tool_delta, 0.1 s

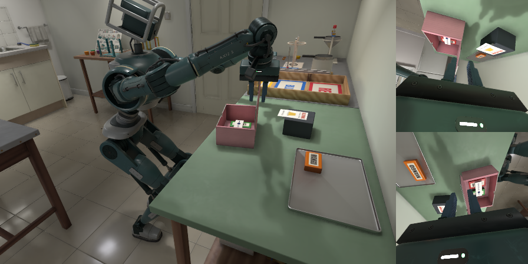R 180 278 718, 7 97 24, -96 0 27, 26. L 290 313 1090, -21 64 -74, 96 0 -27, 25. Base. Camera 1312, -2 48 88, 100 5 0

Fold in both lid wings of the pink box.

R497499513500500500490 L500495515501500499490 B500500500
